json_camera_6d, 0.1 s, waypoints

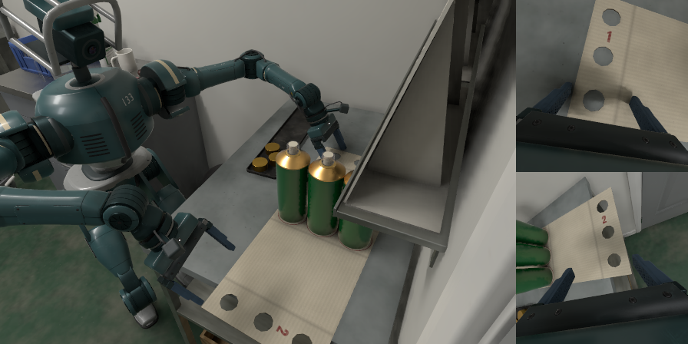R -87 192 648, 63 63 45, -48 77 -42, 105. L 247 -54 1064, 47 83 30, -53 54 -66, 105. Base. Camera 656, -6 -78 -63
{"right": {"position": [-0.087, 0.192, 0.648], "rotation": [0.611, -0.044, -0.791, -0.482, 0.772, -0.415], "gripper": 0.105}, "left": {"position": [0.247, -0.054, 1.064], "rotation": [0.707, -0.153, -0.690, -0.526, 0.539, -0.658], "gripper": 0.105}, "base": [0.000, 0.000, 0.000]}

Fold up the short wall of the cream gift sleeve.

{"right": {"position": [-0.087, 0.193, 0.648], "rotation": [0.620, -0.050, -0.783, -0.477, 0.768, -0.427], "gripper": 0.105}, "left": {"position": [0.247, -0.053, 1.066], "rotation": [0.711, -0.160, -0.684, -0.528, 0.521, -0.671], "gripper": 0.105}, "base": [0.000, 0.000, 0.000]}
